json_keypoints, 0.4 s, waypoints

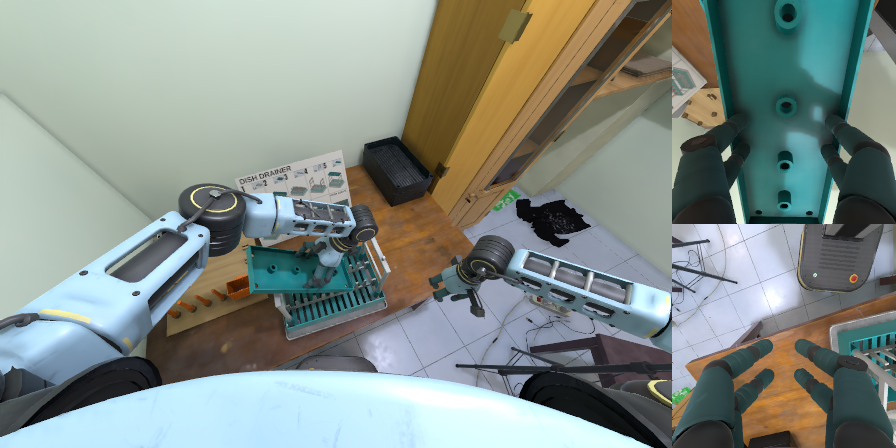R 334 -300 208, 0 0 -100, -9 100 0, 22, tips 19 -19 131, 19 19 131, -19 19 131, -19 -19 131. L 379 88 236, -21 62 -75, -95 -32 0, 82, tips 19 51 132, 19 -47 133, -19 -47 133, -19 51 132. Base. Camera 126 0 835, 57 2 -82, 3 -100 0
{"right": {"points": [333.6, -299.8, 328.5, 335.6, -320.5, 208.5, 332.0, -279.0, 208.5], "thumb": [18.6, -19.0, 131.1], "index": [18.6, 18.9, 130.9], "middle": [-18.6, 19.2, 130.9], "ring": [-18.6, -18.9, 130.8]}, "left": {"points": [404.4, 13.7, 326.4, 330.6, 71.7, 235.9, 426.8, 104.7, 235.8], "thumb": [18.6, 51.0, 132.3], "index": [18.6, -47.0, 133.3], "middle": [-18.6, -47.1, 133.3], "ring": [-18.6, 50.8, 132.4]}, "base": [0.0, 0.0, 0.000]}

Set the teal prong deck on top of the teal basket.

{"right": {"points": [333.4, -299.8, 328.6, 335.4, -320.7, 208.6, 331.7, -279.0, 208.6], "thumb": [18.6, -19.0, 130.3], "index": [18.6, 19.6, 130.9], "middle": [-18.6, 19.4, 130.9], "ring": [-18.6, -19.7, 130.8]}, "left": {"points": [399.9, 20.5, 356.8, 316.2, 64.3, 257.7, 441.0, 106.3, 258.4], "thumb": [18.6, 88.1, 116.3], "index": [18.6, -97.8, 107.3], "middle": [-18.6, -96.9, 108.2], "ring": [-18.6, 91.0, 113.5]}, "base": [0.1, 0.0, 0.000]}
